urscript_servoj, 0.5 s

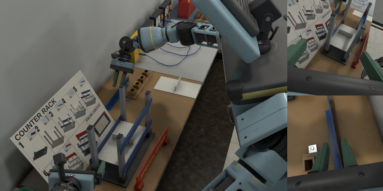R joints 87 50 -87 48 -48 67 -94, 586 -396 59, 17 62 -76, 97 -25 1, 25. L joints 63 32 -6 76 -80 101 -64, 551 266 264, 5 -91 -40, -100 -5 -1, 110. Torso joints 467. Base. Camera 294 826 986, 10 -78 -62, -99 -13 -1
servoj([1.5233, 0.8684, -1.5240, 0.8386, -0.8385, 1.1694, -1.6349]) # right
rq_move(198) # right
servoj([1.0937, 0.5618, -0.1070, 1.3237, -1.3970, 1.7619, -1.1114]) # left
rq_move(0) # left
set_torso([0.467])
set_base([0.000, 0.000, 0.0000])

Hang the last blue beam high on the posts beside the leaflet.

servoj([1.5029, 0.8412, -1.5193, 0.8052, -0.8375, 1.1581, -1.6524]) # right
